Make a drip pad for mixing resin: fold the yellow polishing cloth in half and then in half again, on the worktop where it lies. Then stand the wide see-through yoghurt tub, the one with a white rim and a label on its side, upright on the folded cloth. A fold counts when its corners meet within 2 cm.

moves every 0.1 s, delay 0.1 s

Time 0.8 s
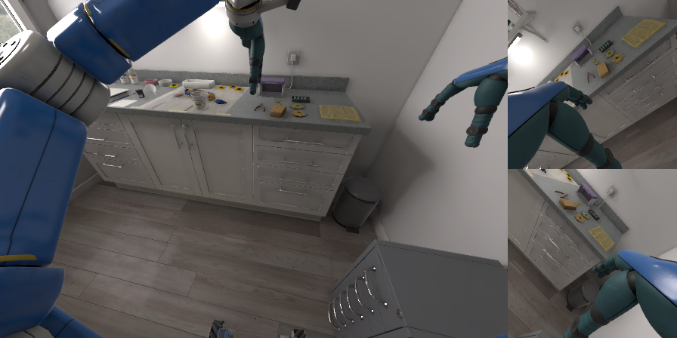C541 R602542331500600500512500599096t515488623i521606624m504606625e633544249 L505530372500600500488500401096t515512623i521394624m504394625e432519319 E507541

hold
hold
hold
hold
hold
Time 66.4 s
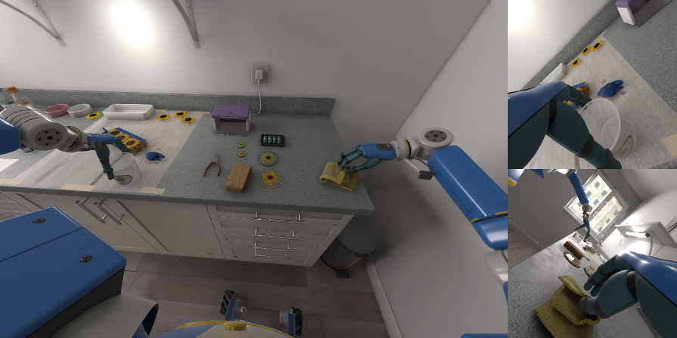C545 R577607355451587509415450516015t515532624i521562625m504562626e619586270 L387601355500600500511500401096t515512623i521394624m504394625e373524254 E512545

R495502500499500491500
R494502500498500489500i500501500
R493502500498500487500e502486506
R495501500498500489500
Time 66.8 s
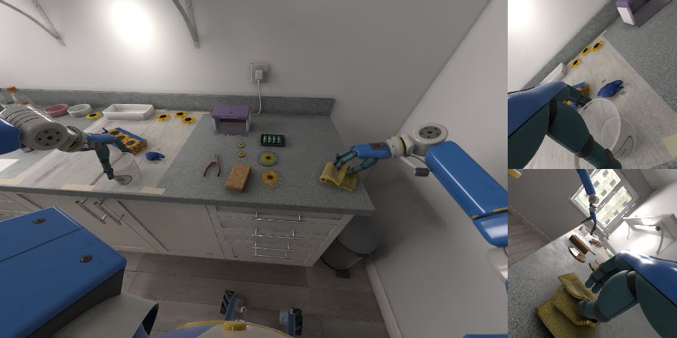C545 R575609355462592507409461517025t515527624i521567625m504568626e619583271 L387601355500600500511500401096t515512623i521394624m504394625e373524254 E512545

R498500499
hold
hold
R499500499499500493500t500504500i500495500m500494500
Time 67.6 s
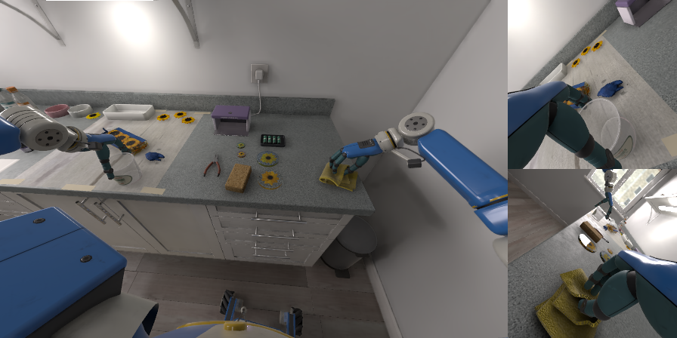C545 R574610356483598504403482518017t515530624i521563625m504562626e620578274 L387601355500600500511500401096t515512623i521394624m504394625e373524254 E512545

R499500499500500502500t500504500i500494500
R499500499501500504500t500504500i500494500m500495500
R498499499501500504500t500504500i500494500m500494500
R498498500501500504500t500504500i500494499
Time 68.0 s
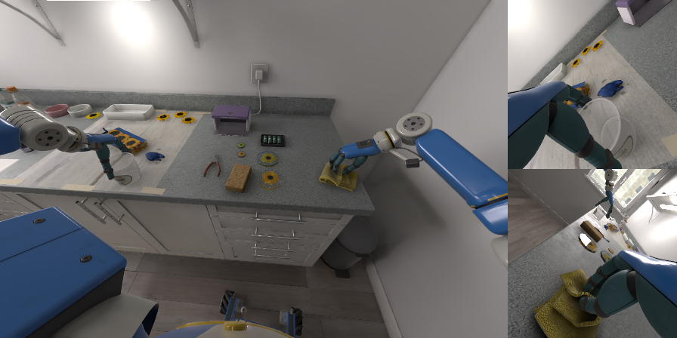C545 R573611356482598503403481518007t515534624i521556626m504556626e619578274 L387601355500600500511500401096t515512623i521394624m504394625e373524254 E512545

R498498500501500505500t500504500i500494499m500495500
Rt500505500i500494499m500494500
Rt500506499
Rt500510497i499493497m500496497
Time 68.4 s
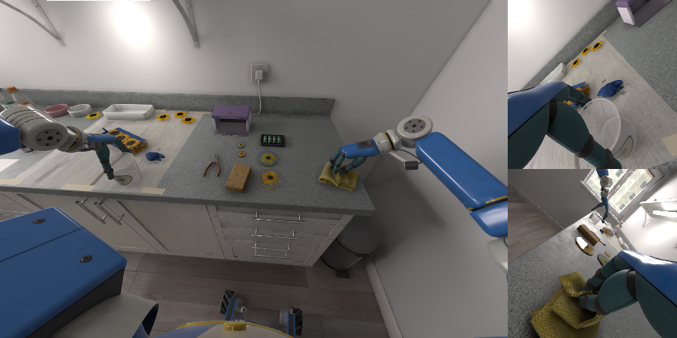C545 R571611356476597504405476517001t515535625i521552626m504551626e619580273 L387601355500600500511500401096t515512623i521394624m504394625e373524254 E512545

Rt502527489i498482492m501490494
R502498498500500501500t504540480i497474486m502486491
R507496497501499504500t506543477i497472485m502484491
R512494497502498508500
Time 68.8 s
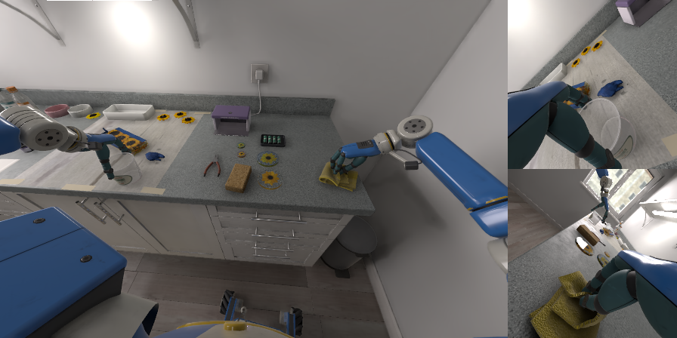C545 R572610356476597504405475517000t515536625i520551626m503550626e619580273 L387601355500600500511500401096t515512623i521394624m504394625e373524254 E512545

R516496497502496511500
R518499496502495512500
R518501496501496511500
R515501496501496510500
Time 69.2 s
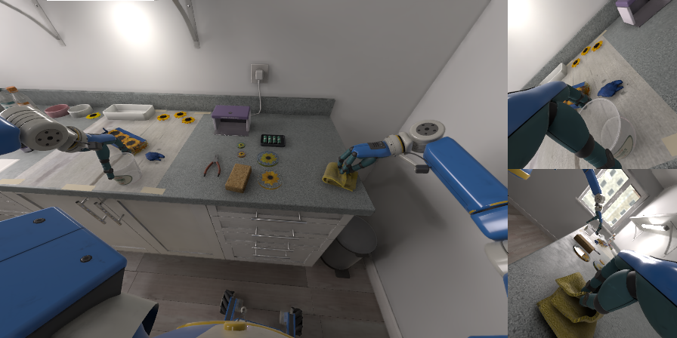C545 R577609355462592505409461512000t515536625i521551626m504550626e618583273 L387601355500600500511500401096t515512623i521394624m504394625e373524254 E512545

R509500497
hold
R500498499500500500500
hold
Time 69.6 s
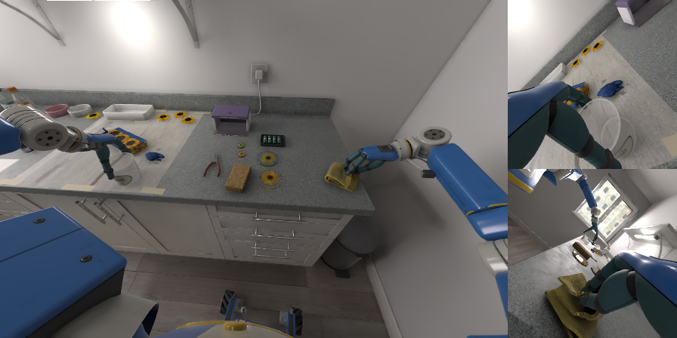C545 R581610354453588505412453508000t515536625i521551626m504550626e617584273 L387601355500600500511500401096t515512623i521394624m504394625e373524254 E512545

hold
R503499500500497500500
R505499501500494500500
R506499502500492500500
R506499502500491500500
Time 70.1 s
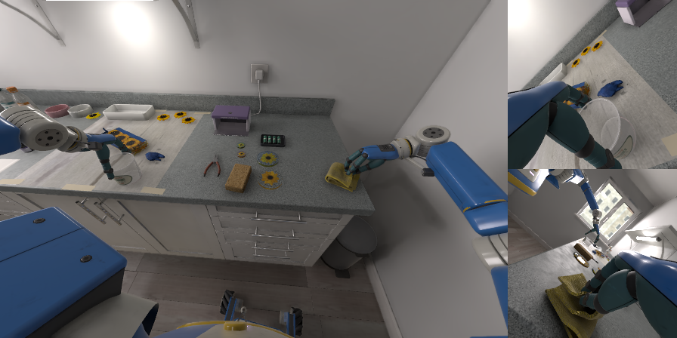C545 R582610355453588502412453505000t515536625i521551626m504550626e616583276 L387601355500600500511500401096t515512623i521394624m504394625e373524254 E512545

R506499501500491500500
R506499499500493499500
R506500498500496499500
R505500497
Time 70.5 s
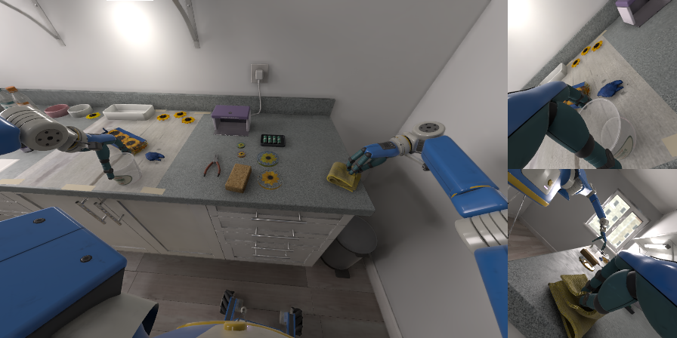C545 R585610355453588497412453494000t515536625i521551626m504549626e611579283 L387601355500600500511500401096t515512623i521394624m504394625e373524254 E512545

R503499497
hold
hold
hold
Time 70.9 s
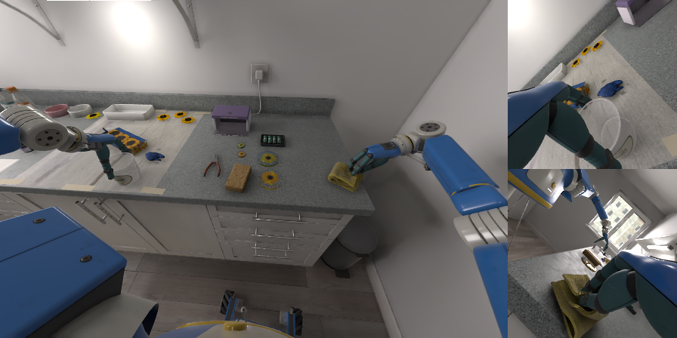C545 R586610355453588496412453493000t515536625i521551626m504549626e611579284 L387601355500600500511500401096t515512623i521394624m504394625e373524254 E512545

R501499498t504537481i497476487m501488492
R502499497t502517492i499495496m500503497
R503498496t500491499i500516500m500519499
R503497495501501498500t499481500i500521500m499522499
R504497495501503496500t500477501i500523499m500521500
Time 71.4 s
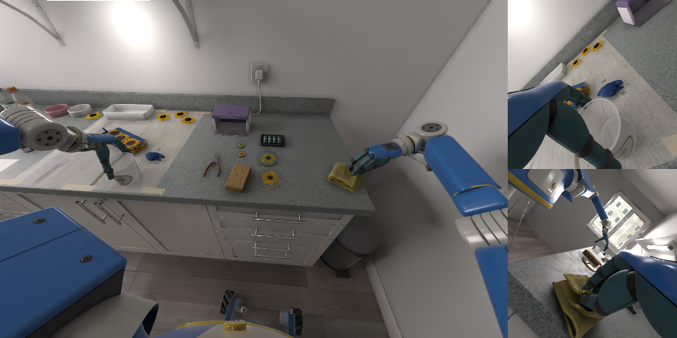C545 R587610354454589496412454493007t515536623i521557625m504560625e611579283 L387601355500600500511500401096t515512623i521394624m504394625e373524254 E512545

R504497494500506496500t500485500i500514499m500512500
R503496494500509495500t500495500i500505500m500504500e516500481
R503496494500511494500e518498478
R504495496500514493500t500501500
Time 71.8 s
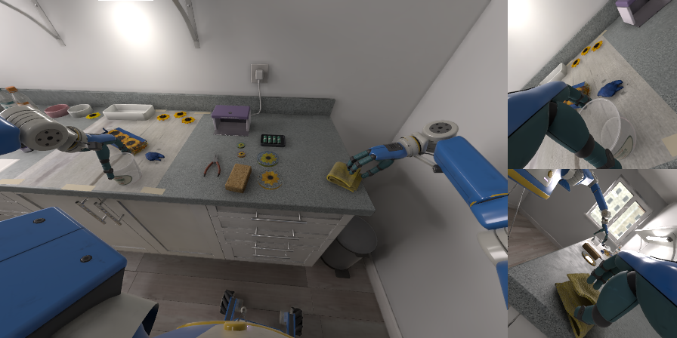C545 R588609352461592501408461502043t515518624i521576625m504576625e617580277 L387601355500600500511500401096t515512623i521394624m504394625e373524254 E512545

R503494498499516493500t500501500
R502494500499517495500
R500495502499518496500
R499495504499519496500
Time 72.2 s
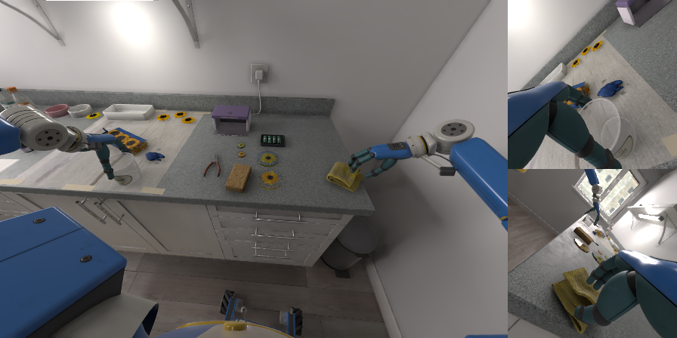C545 R589608353470595508408469525042t515519624i521575626m504575625e623578267 L387601355500600500511500401096t515512623i521394624m504394625e373524254 E512545

R498496505498519496500
R498496505498518496500
R497496505499517496500
R498497503500510498500
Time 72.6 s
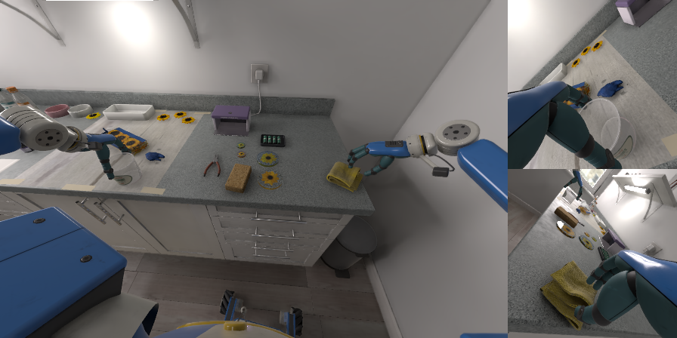C545 R589606355479597512417476550042t515519624i521575626m504575625e627576260 L387601355500600500511500401096t515512623i521394624m504394625e373524254 E512545

R500498500500503500500
hold
R500499499500500500500
hold
hold
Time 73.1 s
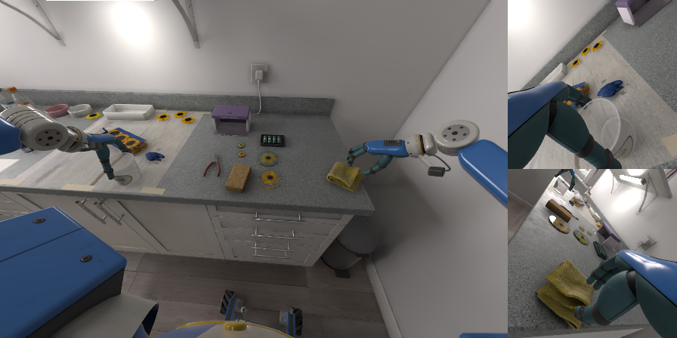C545 R589606356481597513420477555042t515519624i521575626m504575625e628575259 L387601355500600500511500401096t515512623i521394624m504394625e373524254 E512545

R498506497501495502500e499502500
R496514495502491503500e496510504
R497518496e495514504
R499516498501498501500e497509501
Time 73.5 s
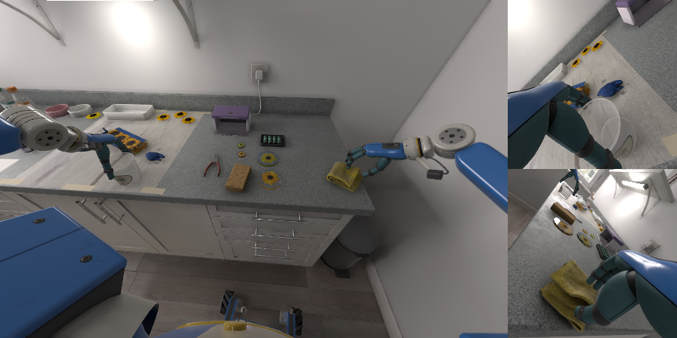C545 R588609355478597513417475549042t515519624i521575626m504575625e628577259 L387601355500600500511500401096t515512623i521394624m504394625e373524254 E512545

R500509499
hold
hold
hold
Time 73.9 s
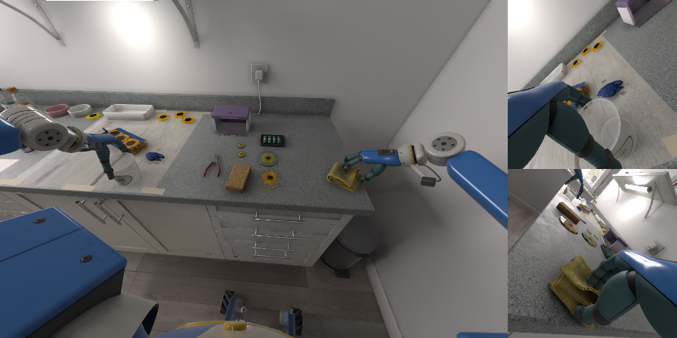C545 R587614355477596513416474547041t515519624i521575626m504575625e627580259 L387601355500600500511500401096t515512623i521394624m504394625e373524254 E512545

Ri500493500m500492500
Ri500490501m500490502
Ri500490501m500489501
Ri500489499m500489499
Ri500491499m500492499
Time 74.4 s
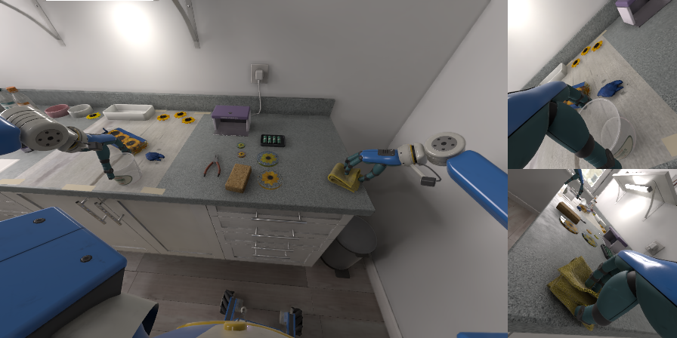C545 R587614355477597513416474548033t515519624i521567627m504567627e627580259 L387601355500600500511500401096t515512623i521394624m504394625e373524254 E512545

hold
hold
R500499499
hold
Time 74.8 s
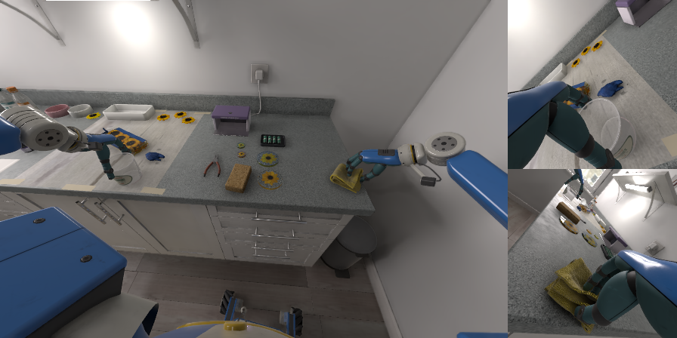C545 R587614355477597513416474548025t515519624i521559626m504559626e627579259 L387601355500600500511500401096t515512623i521394624m504394625e373524254 E512545

hold
R494499500500497500500
R488499502500493500500
R484499503500492500500
R483499503500492500500
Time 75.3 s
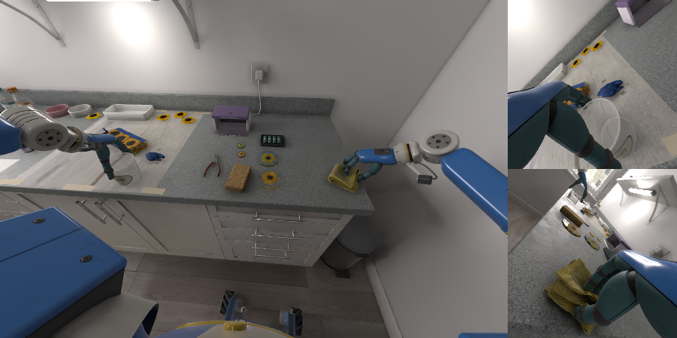C545 R584614356477597512413474542025t515519624i521558626m504559626e626580261 L387601355500600500511500401096t515512623i521394624m504394625e373524254 E512545

R483499502500492500500
R485498502500492500500
R492495501
R498491499
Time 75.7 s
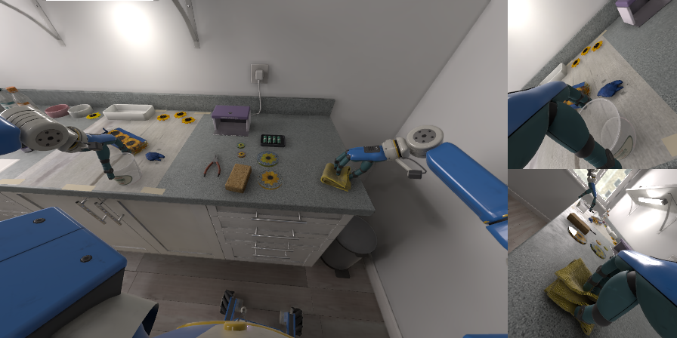C545 R577614357476597509409474532025t515519624i521558626m504559626e622581267 L387601355500600500511500401096t515512623i521394624m504394625e373524254 E512545

R502487498
R504486498
R503487498
R502490498
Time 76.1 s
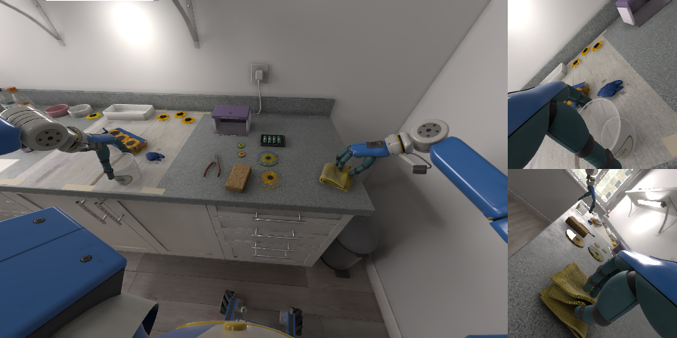C545 R578609357476597509409474532025t515519624i521558626m504559626e623579268 L387601355500600500511500401096t515512623i521394624m504394625e373524254 E512545

R501494499
hold
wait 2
Ri499509500m500511499
Ri499512501m500511500
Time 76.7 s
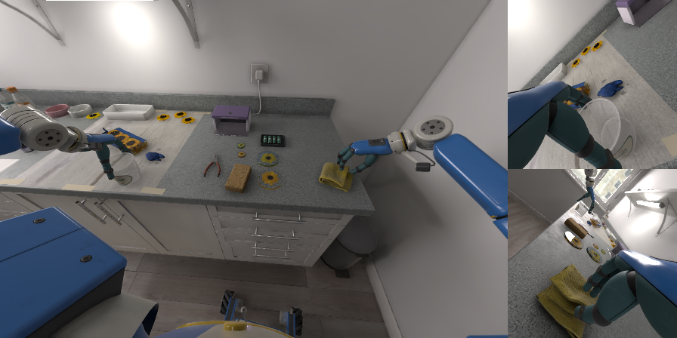C545 R578607357476597509409474532025t515519624i521558626m504559626e623578268 L387601355500600500511500401096t515512623i521394624m504394625e373524254 E512545

Ri499521503m500518504
Ri500521502m500520504
Ri500521500m500521503
Ri501521497m500519500
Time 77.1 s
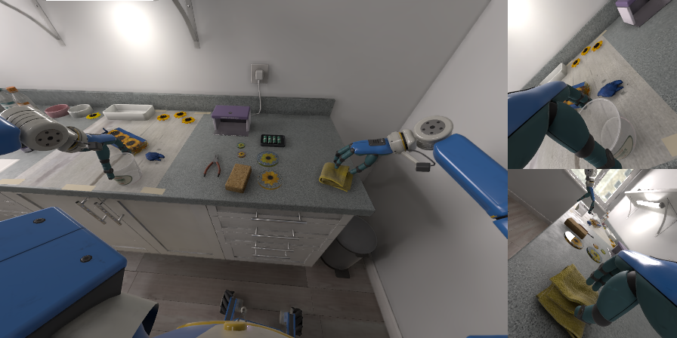C545 R578607357476597509409474532044t515519624i520578628m504577629e623578268 L387601355500600500511500401096t515512623i521394624m504394625e373524254 E512545

Ri501520496m500517498
Rm500516497
Ri500508498m500515496
Ri500504499
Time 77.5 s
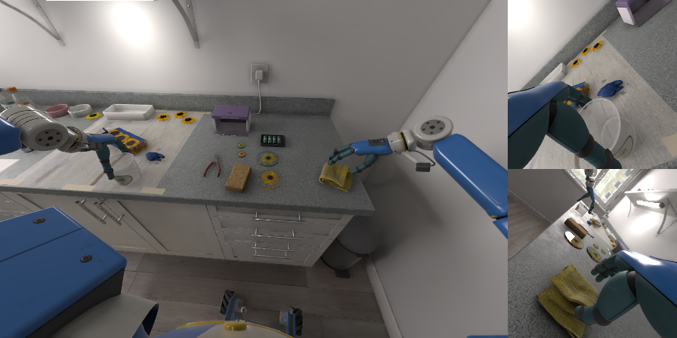C545 R578607357476597509409474532067t515519624i521602625m504600628e623578268 L387601355500600500511500401096t515512623i521394624m504394625e373524254 E512545

Ri500503499
Ri500503499
Rt498487500
hold
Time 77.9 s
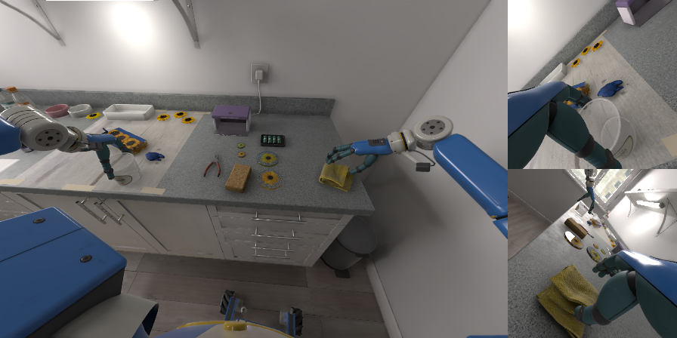C545 R578607357476597509409474532075t515518624i521607623m504610625e623578268 L387601355500600500511500401096t515512623i521394624m504394625e373524254 E512545

Ri500501500
hold
hold
hold
hold
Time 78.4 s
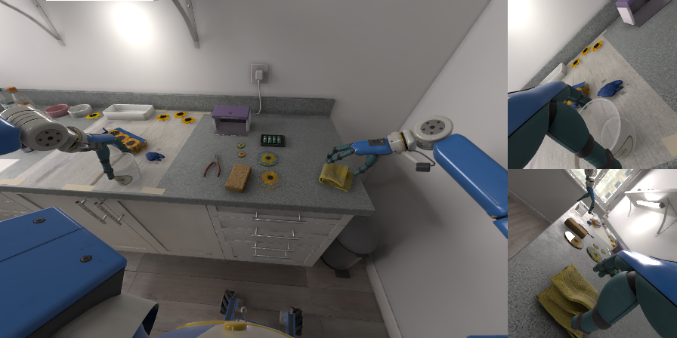C545 R578607357476597509409474532088t513506624i521609623m504610625e623578268 L387601355500600500511500401096t515512623i521394624m504394625e373524254 E512545

hold
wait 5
R494503502499505496500
R489509505498509493500
R491513504498507495500
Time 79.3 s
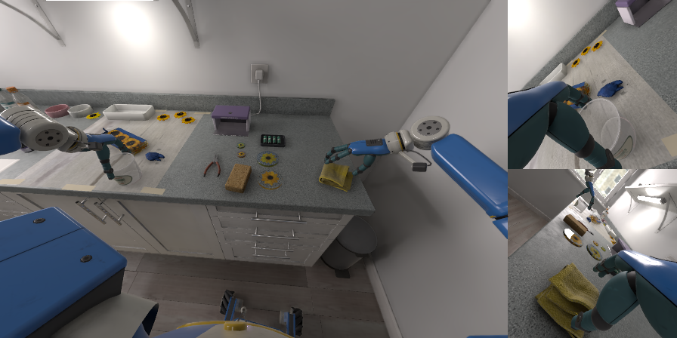C545 R576609357480598509410478537089t513506624i521609623m504610625e623578268 L387601355500600500511500401096t515512623i521394624m504394625e373524254 E512545

R496514502
R499510500
hold
hold
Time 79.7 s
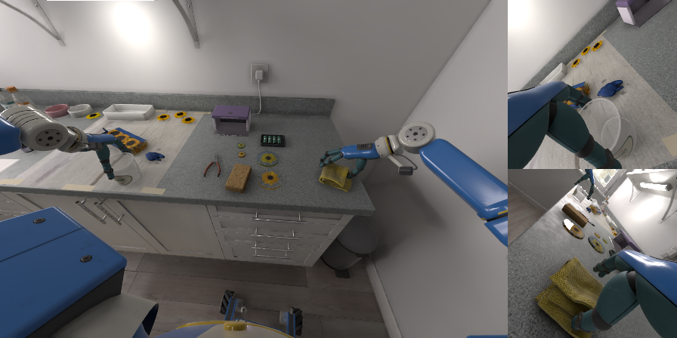C545 R575614359483598508411481541089t513506624i521609623m504610625e622579268 L387601355500600500511500401096t515512623i521394624m504394625e373524254 E512545

hold
Ri500494502m500491500
Rm500480502
Ri500494502m500480501
Ri500494501m500486500
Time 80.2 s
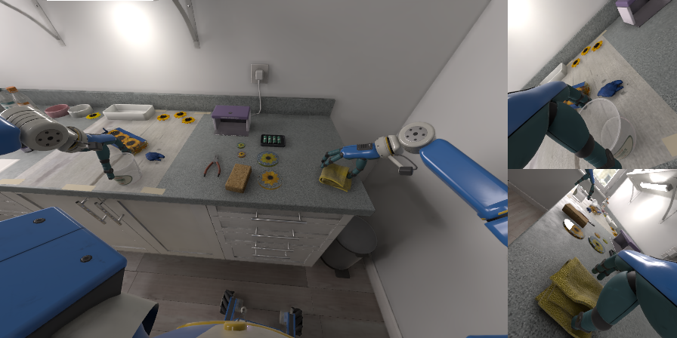C545 R575614359483598508411481541080t513506624i521604625m504597626e622579268 L387601355500600500511500401096t515512623i521394624m504394625e373524254 E512545

hold
Ri500496500
Ri500494500
Ri500493500
Ri500492500
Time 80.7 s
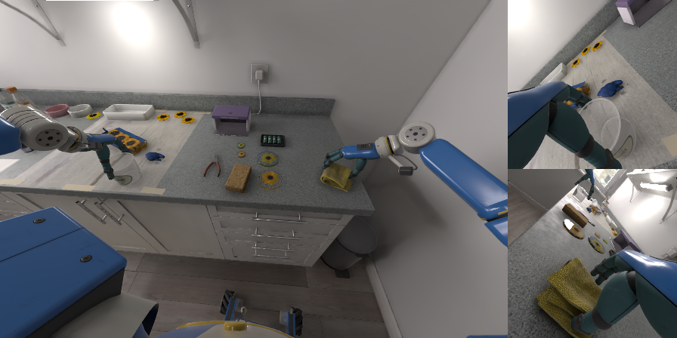C545 R575614359483598508411481541072t513505624i521596626m504588625e622579268 L387601355500600500511500401096t515512623i521394624m504394625e373524254 E512545

Ri500493500
hold
hold
hold
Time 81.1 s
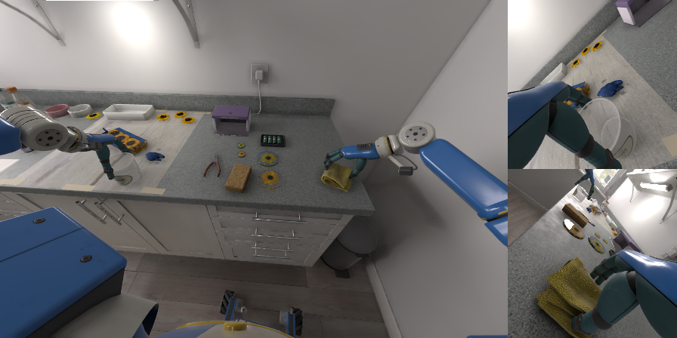C545 R575614359483598508411481541067t513505624i521587626m504587625e622579268 L387601355500600500511500401096t515512623i521394624m504394625e373524254 E512545

Ri500493500m500493500
hold
hold
hold
hold
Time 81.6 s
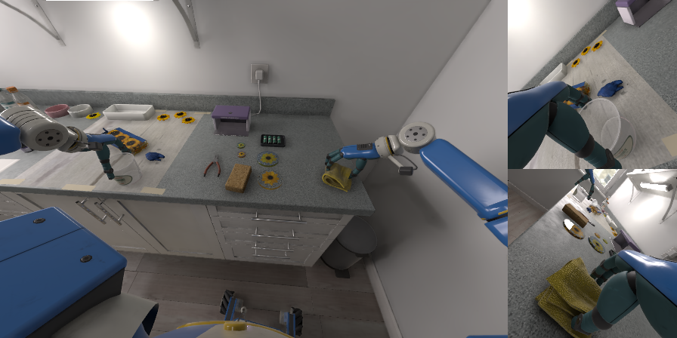C545 R575614359483598508411481541061t513505624i521581626m504581625e622579268 L387601355500600500511500401096t515512623i521394624m504394625e373524254 E512545

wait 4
R500500499498500497500
R499500500497500493500
R498498500496500490500
R499496500495500489500e498483511
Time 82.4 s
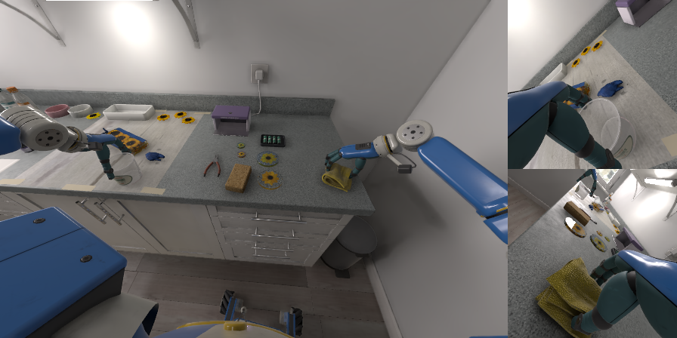C545 R575614359488599506410486541060t513506624i521581626m504581625e622578270 L387601355500600500511500401096t515512623i521394624m504394625e373524254 E512545

R500496499497500492500e498487510
hold
R500499499500500500500
hold
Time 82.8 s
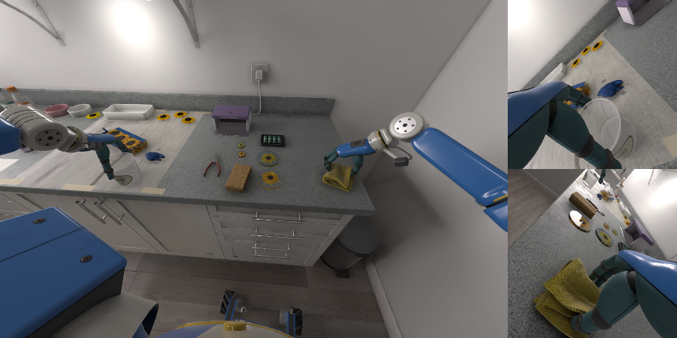C545 R575613359499600501409499541060t513505624i521581626m504581625e622573273 L387601355500600500511500401096t515512623i521394624m504394625e373524254 E512545

R501499499t499492500
Rt497488500
Rt498488500
Rt498489498
